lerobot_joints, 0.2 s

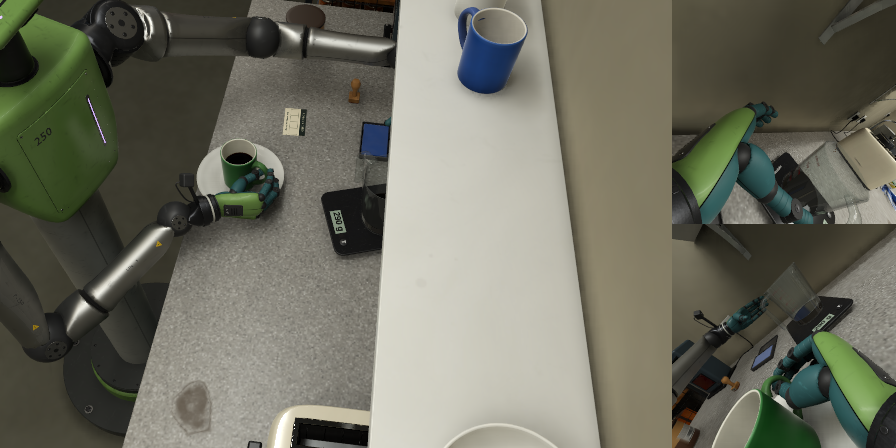R joints 17 9 -66 110 -20 -30 123, 376 231 982, 1 99 -14, 100 -1 2, 3, tips 16 36 124, 21 53 125, 4 56 125, -12 50 121, -28 52 109. L joints 47 52 -30 49 133 -66 -2, 653 425 1058, 7 -97 -23, -100 -8 2, 96, tips 15 28 114, 21 -121 114, 4 -122 116, -12 -122 112, -28 -117 93. Camera 798 -484 2040, -18 52 -83, 91 41 6
{"right_j1.pos": 17.1, "right_j2.pos": 9.3, "right_j3.pos": -66.0, "right_j4.pos": 110.2, "right_j5.pos": -20.3, "right_j6.pos": -30.1, "right_j7.pos": 122.9, "right_grip.pos": 3, "right_thumb_x.pos": 15.7, "right_thumb_y.pos": 36.3, "right_thumb_z.pos": 123.9, "right_index_x.pos": 21.2, "right_index_y.pos": 53.0, "right_index_z.pos": 125.2, "right_middle_x.pos": 4.0, "right_middle_y.pos": 56.1, "right_middle_z.pos": 124.7, "right_ring_x.pos": -12.4, "right_ring_y.pos": 50.1, "right_ring_z.pos": 120.5, "right_little_x.pos": -27.9, "right_little_y.pos": 51.5, "right_little_z.pos": 109.4, "left_j1.pos": 46.9, "left_j2.pos": 52.3, "left_j3.pos": -29.5, "left_j4.pos": 49.0, "left_j5.pos": 133.3, "left_j6.pos": -65.6, "left_j7.pos": -1.5, "left_grip.pos": 100, "left_thumb_x.pos": 14.8, "left_thumb_y.pos": 27.6, "left_thumb_z.pos": 114.1, "left_index_x.pos": 21.1, "left_index_y.pos": -121.1, "left_index_z.pos": 114.4, "left_middle_x.pos": 3.6, "left_middle_y.pos": -121.6, "left_middle_z.pos": 115.9, "left_ring_x.pos": -12.2, "left_ring_y.pos": -121.5, "left_ring_z.pos": 112.3, "left_little_x.pos": -28.1, "left_little_y.pos": -116.8, "left_little_z.pos": 92.6}

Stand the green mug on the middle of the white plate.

{"right_j1.pos": 17.2, "right_j2.pos": 9.3, "right_j3.pos": -66.0, "right_j4.pos": 110.3, "right_j5.pos": -19.9, "right_j6.pos": -30.5, "right_j7.pos": 123.0, "right_grip.pos": 0, "right_thumb_x.pos": 15.7, "right_thumb_y.pos": 35.3, "right_thumb_z.pos": 123.9, "right_index_x.pos": 21.2, "right_index_y.pos": 54.0, "right_index_z.pos": 125.2, "right_middle_x.pos": 5.0, "right_middle_y.pos": 56.1, "right_middle_z.pos": 124.7, "right_ring_x.pos": -12.4, "right_ring_y.pos": 51.1, "right_ring_z.pos": 120.5, "right_little_x.pos": -27.7, "right_little_y.pos": 52.3, "right_little_z.pos": 109.4, "left_j1.pos": 46.9, "left_j2.pos": 52.3, "left_j3.pos": -29.5, "left_j4.pos": 48.9, "left_j5.pos": 133.3, "left_j6.pos": -65.6, "left_j7.pos": -1.5, "left_grip.pos": 100, "left_thumb_x.pos": 14.8, "left_thumb_y.pos": 27.8, "left_thumb_z.pos": 114.0, "left_index_x.pos": 20.9, "left_index_y.pos": -121.6, "left_index_z.pos": 114.0, "left_middle_x.pos": 3.6, "left_middle_y.pos": -121.5, "left_middle_z.pos": 115.9, "left_ring_x.pos": -12.1, "left_ring_y.pos": -121.7, "left_ring_z.pos": 112.3, "left_little_x.pos": -28.6, "left_little_y.pos": -118.1, "left_little_z.pos": 92.0}
